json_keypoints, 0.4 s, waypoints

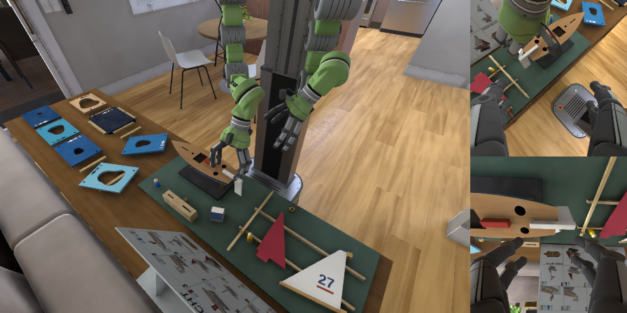R 499 111 903, 43 -1 -90, -5 100 -3, 79, tips 18 -47 147, 18 48 146, -18 47 147, -18 -46 146. L 321 180 984, 37 -41 -83, -71 -70 4, 126, tips 18 74 147, 18 -74 147, -18 -74 147, -18 74 147. Base. Camera 878 447 1452, -56 -45 -70, -62 79 -1
{"right": {"points": [447.9, 111.5, 1011.6, 501.9, 61.3, 904.7, 496.8, 160.1, 901.6], "thumb": [18.3, -47.4, 146.5], "index": [18.4, 47.6, 146.5], "middle": [-18.4, 46.9, 146.6], "ring": [-18.4, -45.8, 146.4]}, "left": {"points": [277.5, 229.7, 1083.8, 269.7, 128.5, 986.7, 373.2, 231.4, 980.9], "thumb": [18.4, 74.0, 146.6], "index": [18.4, -74.1, 146.5], "middle": [-18.4, -74.1, 146.5], "ring": [-18.4, 74.1, 146.5]}, "base": [0.0, 0.0, 0.000]}

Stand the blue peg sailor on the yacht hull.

{"right": {"points": [461.8, 88.9, 1016.3, 520.6, 53.3, 911.4, 499.3, 122.3, 901.4], "thumb": [18.3, -38.0, 146.5], "index": [18.4, 28.6, 146.5], "middle": [-18.4, 27.9, 146.6], "ring": [-18.4, -27.9, 146.4]}, "left": {"points": [277.7, 229.4, 1083.9, 269.8, 128.4, 986.6, 373.4, 231.3, 981.0]}}
